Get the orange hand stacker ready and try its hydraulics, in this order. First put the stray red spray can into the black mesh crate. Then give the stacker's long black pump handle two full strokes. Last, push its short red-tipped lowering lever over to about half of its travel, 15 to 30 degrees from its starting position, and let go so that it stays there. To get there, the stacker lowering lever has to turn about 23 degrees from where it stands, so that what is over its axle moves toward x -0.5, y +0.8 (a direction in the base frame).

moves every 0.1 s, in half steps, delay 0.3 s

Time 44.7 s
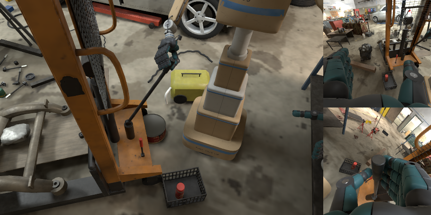C552 R513743522493542410419445480026t500473679i543525684m514525684r486525684l457525684e554664636 L652701375405530493495507600156t500597680i543407683m514407683r486407683l457407683e714665460

R582566519496496516500
R576566517496494516500
R572566517496494514500
R564560515498496512500
R556554513498496512500
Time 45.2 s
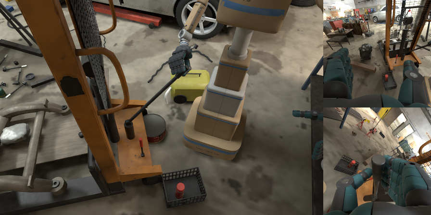C552 R534759526486535407429431484026t500473679i543525684m514525684r486525684l457525684e579673627 L652701375405530493495507600156t500597680i543407683m514407683r486407683l457407683e714665460

R546546510498496510500
R538536508500496506500
R526522506
hold
hold
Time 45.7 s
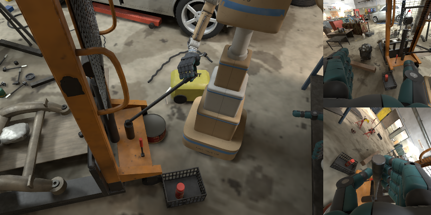C552 R547773529483529406439422487026t500474679i543525684m514525684r486525684l457525684e585680616 L652701375405530493495507600156t500597680i543407683m514407683r486407683l457407683e714665460

R500490502502496496500
R486472498504496492500
R472456496506496488500
R462448494506498486500
R452440492506498484500
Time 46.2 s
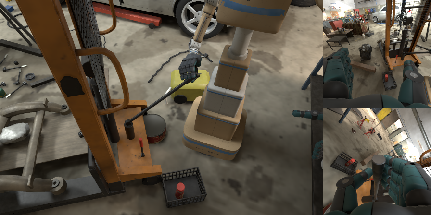C552 R548774529483530406439422486026t500474678i543526684m514526684r486526684l457526684e585680616 L652701375405530493495507600156t500597680i543407683m514407683r486407683l457407683e713665460

R444436491506498482500
R440434491504498482500
R436436489504498482500
R432438489504498482500
R430438489504498482500
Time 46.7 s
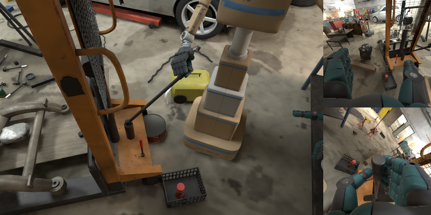C552 R536761527487536408430430483026t500474679i543526684m514526684r486526684l457526684e579673627 L652701375405530493495507600156t500597680i543407683m514407683r486407683l457407683e713665460

R428440487506498480500
R424442487506498480500
R422446487504498482500
R422450487504498482500
R420452487504498480500
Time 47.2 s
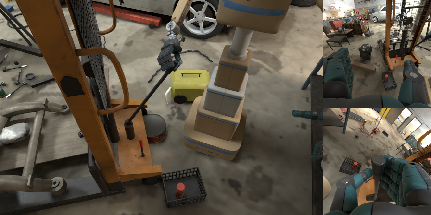C552 R514743522495543410418446479026t500474679i543526684m514526684r486526684l457526684e553663636 L652701374405530493495507600156t500597680i543407683m514407683r486407683l457407683e714665460

R418456485506498480500
R416460485506496482500
R416462485506498482500
R418468487504498482500
R424472487504498482500
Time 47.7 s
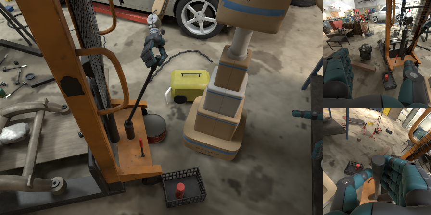C552 R489730516503548412410463476026t500474679i543526684m514526684r486526684l457525684e520648632 L651701375405530493495507600156t500597680i543407683m514407683r486407683l457407683e714665460

R436478489504498486500
R448482492504498488500
R464486496504498490500
R478490498504498494500
R510496504500498498500
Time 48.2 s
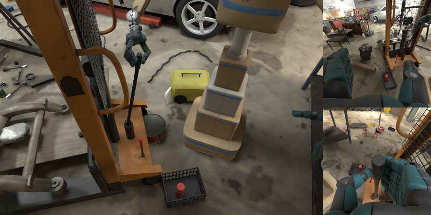C552 R465723511512550414406478475026t500474679i543525684m514526684r486526684l457525684e503642620 L651701374405530493495507600156t500597680i543407683m514407683r486407683l457407683e714665461

R536500512498498504500
R562506517496498510500
R578510519496498512500
R596516523496498514500
R606522525494498516500
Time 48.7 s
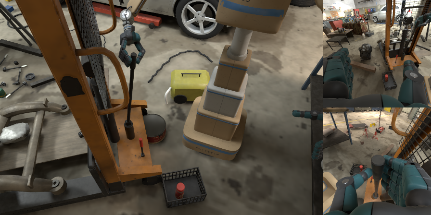C552 R460721510513551415405482474026t500473679i543525684m514525684r486525684l457525684e501643617 L651701375405530493495507600156t500597680i543407683m514407683r486407683l457407683e714665461

R610528527492498518500
R608530525492498518500
R606534525494498518500
R604538525494498518500
R602542525494496518500
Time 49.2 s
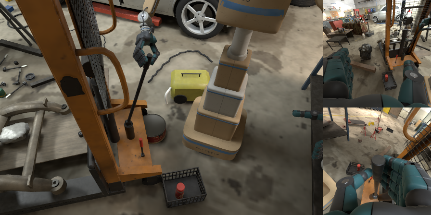C552 R482728515505549413409466476026t500473679i543525684m514525684r486525684l457525684e515645629 L652701375405530493495507600156t500597680i543407683m514407683r486407683l457407683e714665461

R602546525494496518500
R600552523494496518500
R598556523494496518500
R594558523494496516500
R590562521494496516500
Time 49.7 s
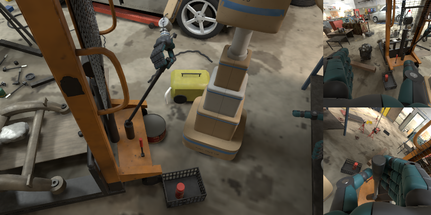C552 R508739520496544410417449479026t500473679i543525684m514525684r486525684l457525684e545660636 L652701375405530493495507600156t500597680i543407683m514407683r486407683l457407683e714665460

R586564521494496518500
R584566519494496516500
R580568519496496516500
R574566517496496516500
R566562515496496514500
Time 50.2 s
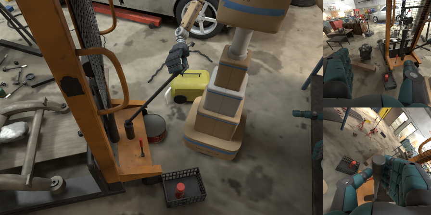C552 R530755525488537408427434482026t500474678i543525684m514526684r486526684l457525684e575671630 L652701375405530493495507600156t500597680i543407683m514407683r486407683l457407683e714665460

R556556513498496510500
R546546512498496508500
R538536510498496506500
R526524506
R518512504502498500500
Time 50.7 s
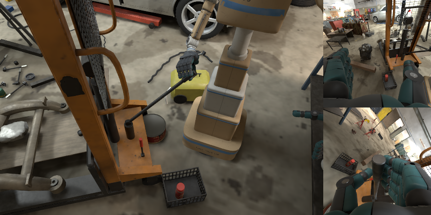C552 R546771529484531406438423486026t500474678i543526684m514526684r486526684l457526684e585678619 L652701375405530493495507600156t500597680i543407683m514407683r486407683l457407683e714665460

hold
hold
R498488500502496496500
R482468498504496490500
R466450494504496486500
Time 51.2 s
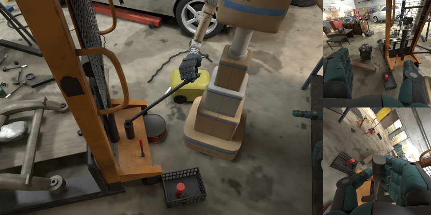C552 R549775529482529406440421487026t500475678i543526684m514526684r486526684l457526684e585681615 L652701375405530493495507600156t500597680i543407683m514407683r486407683l457407683e714665460

R454440492506498484500
R444434491506498482500
R438432489504498482500
R432432489504498480500
R428432489506498480500
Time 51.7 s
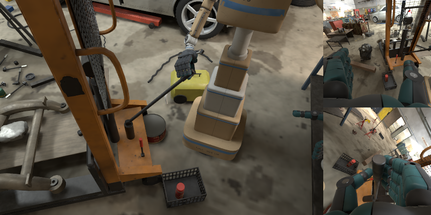C552 R541765528486534407433427483026t500474678i543526684m514526684r486526684l457526684e583675623 L652701375405530493495507600156t500597680i543407683m514407683r486407683l457407683e713665460

R424434487506498480500
R422436487504498480500
R418438485504498480500
R416442485506498480500
R414444485506498478500
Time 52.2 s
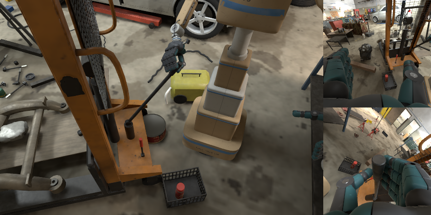C552 R520747523493542409421442479026t500474678i543526684m514526684r486526684l457526684e561666634 L652701374405530493495507600156t500597680i543407683m514407683r486407683l457407683e713665460

R412448485504498478500
R410454485504498480500
R410458485506498480500
R410462485506498480500
R412466485506500480500
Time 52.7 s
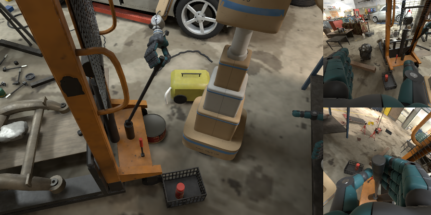C552 R494732517502547412412460476026t500474679i543526684m514526684r486526684l457526684e525651634 L651701375405530493495507600156t500597680i543407683m514407683r486407683l457407683e714665460

R422474487504500482500
R436480489504498486500
R452484492504498488500
R466488496504498490500
R488492500
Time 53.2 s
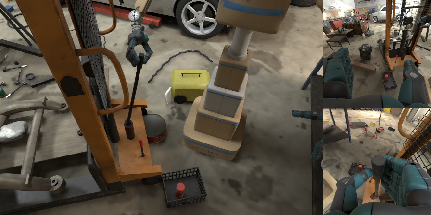C552 R469724512510550414406476475026t500474679i543526684m514526684r486526684l457526684e504642621 L651701374405530493495507600156t500597680i543407683m514407683r486407683l457407683e714665461

hold
hold
hold
R504486510t500513496i500492498m500492498r500492498l500492498
R504474518t500504499i500497499m500497499r500497499l500497499
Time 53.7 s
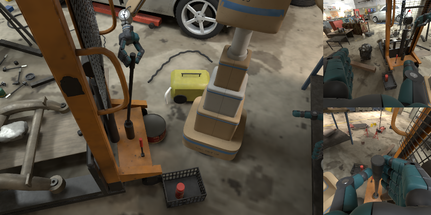C552 R458721510515551415405484474026t500473679i543525684m514525684r486525684l457525684e500644615 L652701375405530493495507600156t500597680i543407683m514407683r486407683l457407683e714665461

R504462526498502498500t500500499i500501500m500501500r500501500l500501500
R504456534498504498500t500499500i500502500m500502500r500502500l500502500
R504474542500510498500t500498500i500502500m500502500r500503500l500502500
R502500546500518498500t500496501i500502500m500503500r500503500l500502500
R502528550498528496500t500493500i500507499m500506499r500506499l500506499
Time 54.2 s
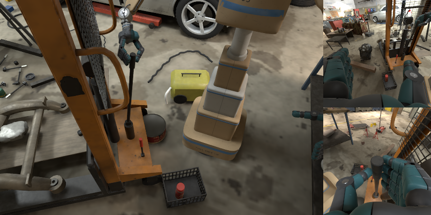C552 R458718512514551415405485474027t500473679i543525684m514525684r486525684l457525684e499638617 L651701374405530493495507600156t500597680i543407683m514407683r486407683l457407683e714665461

R504548550498532496500t500487501i500512499m500511499r500511499l500511499
R516560548498534498500t500482501i500515499m500515499r500515499l500515499
R528566542500536498500t500479501i500517500m500517500r500517500l500517500
R544570532500536498500t500479501i500517500m500517500r500517500l500517500
R556572517500536498500t500486500
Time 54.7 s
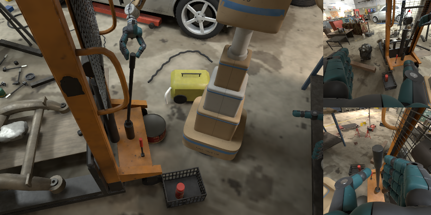C552 R458721524499551414401487494039t500467679i543532684m514532684r486532684l457532684e504634625 L652701375405530493495507600156t500597680i543407683m514407683r486407683l457407683e714665460

R564570501500534498500
R568566483502532500500
R566560465504530498500i500501500m500501500r500501500l500501500
R562552451504528496500
R553542440504526494500t500499500
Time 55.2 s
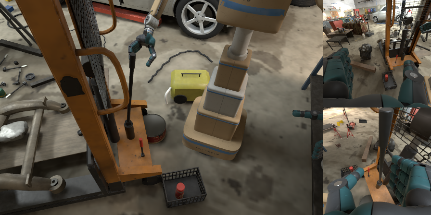C552 R469742531471550418404489527082t500445680i543553684m514553684r486553684l457553684e527654633 L652701375405530493495507600156t500597680i543407683m514407683r486407683l457407683e714665460

R543538436506522492500
R533538432508518490500
R521532416508516490500
R507528406508514488500
R495524402508512486500
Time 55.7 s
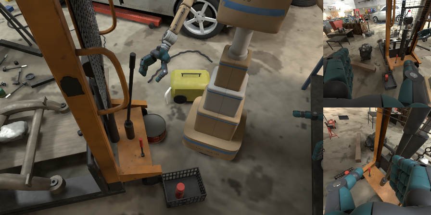C552 R485757515453554431415491551084t500444680i543554684m514554684r486554684l457554684e554678621 L652701374405530493495507600156t500597680i543407683m514407683r486407683l457407683e714665460

R481518402508510486500
R471514406508510486500
R459508412508508486500
R449504418508508488500
R447500428508508490500
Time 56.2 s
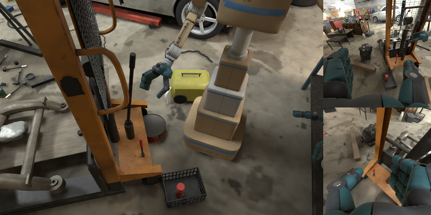C552 R486766489450564441421496562084t500444680i543554684m514554684r486554684l457554684e555692595 L652701374405530493495507600156t500597680i543407683m514407683r486407683l457407683e714665460

R451496440506508492500
R460494454504506494500
R470494466504506494500
R482494482
hold
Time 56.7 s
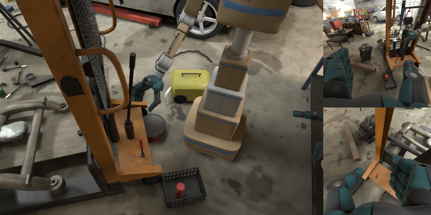C552 R473768467453573450426499568084t500444680i543554684m514554684r486554684l457554684e540695571 L652701374405530493495507600156t500597680i543407683m514407683r486407683l457407683e714665461

hold
hold
hold
R498502500 L498500502
R498510500e498510490 L498506504e490508490
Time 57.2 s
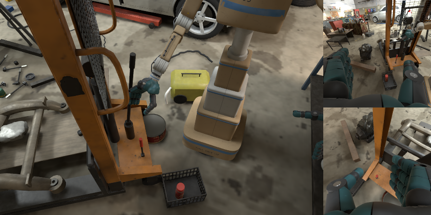C552 R469767462454575452428500570084t500444680i543554684m514554684r486554684l457554684e536694565 L652701374405530493495507600156t500597680i543407683m514407683r486407683l457407683e714665461

R500518502e498522492 L498514504e494520492
R500526504e498532494 L500524504e494528492
R500530504e498536494 L500530504e492534492
R500538504e498540492 L498538504e490538492
R500546502e500540488 L498544504e488540490
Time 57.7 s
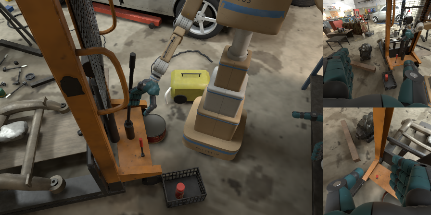C552 R469770462454575452428500570084t500444680i543554684m514554684r486554684l457554684e536696565 L652703374405530493495507600156t500597680i543407683m514407683r486407683l457407683e714667461

R500548502e498540486 L498546504e486538490
R498544502e498540488 L498542502e488538490
R498540502e498540492 L498538504e492538492
R500538502e498540492 L500536504e492538492
R500538504e498540492 L500536504e492538492
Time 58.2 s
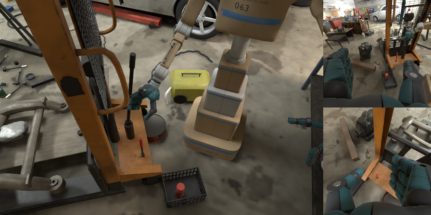C552 R469782462454575452428500570084t500444680i543554684m514554684r486554684l457554684e536707564 L652715374405530493495507600156t500597680i543407683m514407683r486407683l457407683e714678460

R500536504e498540494 L500534504e492538492
R500538502e498540492 L498536504e492538492
R500536502e498540492 L500536504e492538492
R500538502e498540492 L498538502e492538492
R498538502e498540492 L500536502e492538492
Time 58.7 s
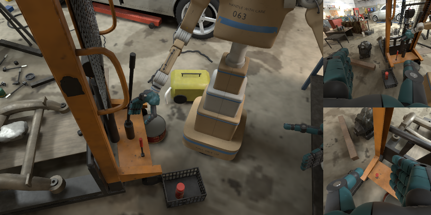C552 R469793462454575452428500570084t500444680i543554684m514554684r486554684l457554684e536718564 L652727374405530493495507600156t500597680i543407683m514407683r486407683l457407683e714690460

R498538502e498540492 L498534504e494538492
R500538502e498540492 L498536504e494538492
R500538502e498540492 L500538504e494540492
R500540502e498542492 L500538504e492540492
R500538502e498542494 L500536504e494540494
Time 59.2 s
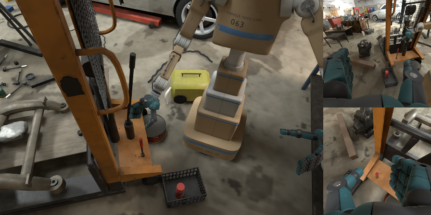C552 R469805462454575452428500570084t500444680i543554684m514554684r486554684l457554684e536729564 L652738374405530493495507600156t500597680i543407683m514407683r486407683l457407683e714701460

R500538502e498542494 L498536504e494540494
R500538502e498540494 L498536502e494540492
R498538502e498540492 L500538502e494540492
R500540502e498540492 L500538502e492540492
R500540502e498540492 L500538504e494540494
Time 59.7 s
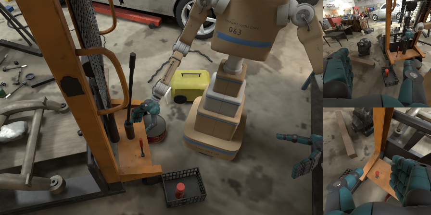C552 R469816462454575452428500570084t500444680i543554684m514554684r486554684l457554684e536741564 L652749375405530493495507600156t500597680i543407683m514407683r486407683l457407683e714712460

R500538502e498540494 L498536504e494540494
R500536502e498540494 L498534504e496540494
R500536502e498540494 L500534502e496540494
R500540502e498542494 L500538502e494540492
R498538502e496542494 L500536502e496542494
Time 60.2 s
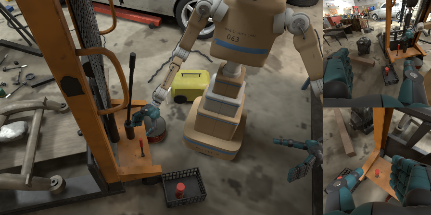C552 R469827462454575452428500570084t500444680i543554684m514554684r486554684l457554684e536752564 L652761374405530493495507600156t500597680i543407683m514407683r486407683l457407683e714724460

R498532502e496542498 L498528504e500542496
R500522502e496536498 L500520504e502534496
R500512502e498522496 L500510504e498520494
R500504500e498508494 L500502502e494508494
hold
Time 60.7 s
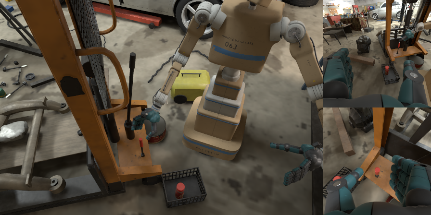C552 R469838462454575452428500570084t500444680i543554684m514554684r486554684l457554684e535763565 L652771374405530493495507600156t500597680i543407683m514407683r486407683l457407683e715736461

hold
L498498504
hold
Rt500501500i500499500m500499500r500499500l500499500
R498512500t500507500i500493500m500493500r500493500l500493500
R496532498t500512500i500488500m500488500r500488500l500488500
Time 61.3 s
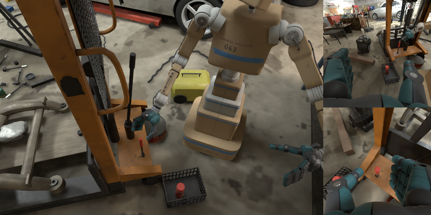C552 R469840462454575452428500570084t500444680i543554684m514554684r486554684l457554684e535766565 L652773374405530493495507600156t500597680i543407683m514407683r486407683l457407683e716738461

R494548494t500512500i500488500m500488500r500488500l500488500
R492556492t500512500i500488500m500488500r500488500l500488500
R494556492t500512500i500488500m500488500r500488500l500488500
R496550494t500512500i500487500m500487500r500487500l500487500
R496538496t500512500i500487500m500487500r500487500l500487500
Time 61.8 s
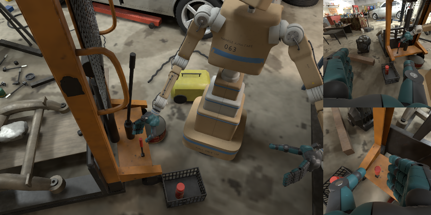C552 R468848461454575452428500570064t500453680i543543684m514543684r486543684l457543684e535767561 L652773374405530493495507600156t500597680i543407683m514407683r486407683l457407683e716739461

R496530498t500512500i500487500m500487500r500487500l500487500
R496522498t500512500i500487500m500487500r500487500l500487500
R498518500t500512500i500494500m500494500r500494500l500494500
R500510500t500507500i500498500m500499500r500498500l500498500
Rt500503499i500498499m500498499r500498499l500498499
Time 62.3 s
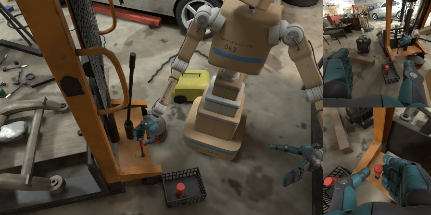C552 R467859459453574452428500570035t500466680i543526684m514526684r486526684l457526684e534766551 L652773374405530493495507600156t500597680i543407683m514407683r486407683l457407683e716739461

Rt500508496i500495498m500495498r500495498l500495498
Rt500514493i500492497m500492497r500492497l500492497
Rt500514493i500492497m500492497r500492497l500492497
Rt500515494i500490497m500490497r500490497l500490497
hold
hold
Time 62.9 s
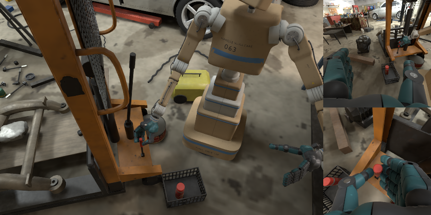C552 R466862459453575452428500570016t500478679i543519683m514520683r486519683l457519683e533765548 L652773374405530493495507600156t500597680i543407683m514407683r486407683l457407683e716739461

R516496502498498502500
R530498506498498504500
R544500508498500506500
R552504510498500508500
R556508511496500508500
R556510509496500508500
